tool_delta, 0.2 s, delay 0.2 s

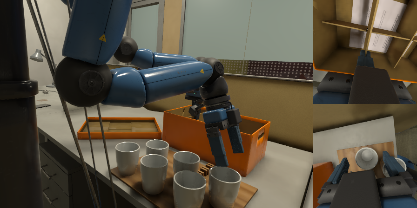R 203 228 474, 28 93 -26, -68 0 -74, 94. L 186 233 850, 0 100 0, 74 0 -68, 2. Base. Camera 387, 1 21 98, 100 -5 0

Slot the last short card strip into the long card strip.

R500500500 L500500544500500500498 B500500500
